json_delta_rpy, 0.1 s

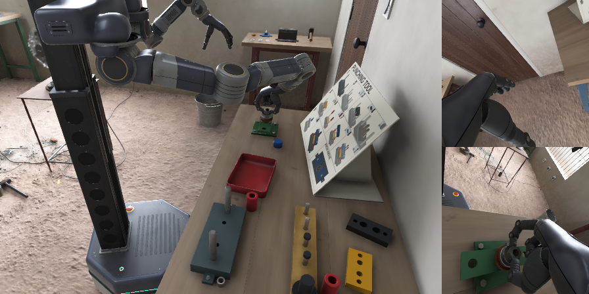R 568 -35 895, 0 0 -100, -52 85 0, 6, tips 14 31 106, 30 60 108, 6 45 63, -10 43 56, -22 42 51. L 426 338 1051, 0 0 -100, -100 0 0, 96, tips 15 12 123, 21 -106 124, 4 -106 125, -13 -107 122, -28 -104 102. Base. Camera 228 -1031 1425, 13 82 -55, 99 -15 0

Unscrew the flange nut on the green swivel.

{"right": {"position": {"x": -0.2, "y": -0.5, "z": 0.1}, "grip": 0.00}, "left": {"position": {"x": -0.3, "y": -0.7, "z": 0.3}}}
